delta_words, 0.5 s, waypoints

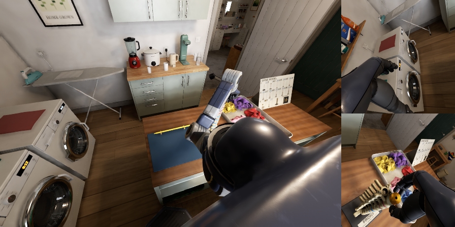R 342 453 570, 0 100 0, 70 0 71, 30, tips 16 25 124, 24 69 125, 7 69 125, -10 40 65, -21 40 59. L -564 263 48, 0 100 0, 64 0 -76, 96, tips 15 12 123, 21 -106 124, 4 -106 125, -13 -107 122, -28 -104 102. Base. Head -40 45. Camera 1627, 0 70 71, 100 0 0

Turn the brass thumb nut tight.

R right 2 away 3 ccw 60 close 1t500500500i501499500m500500500r500500500l500500500 L right 0 tipaway 0 B500500500 E500500
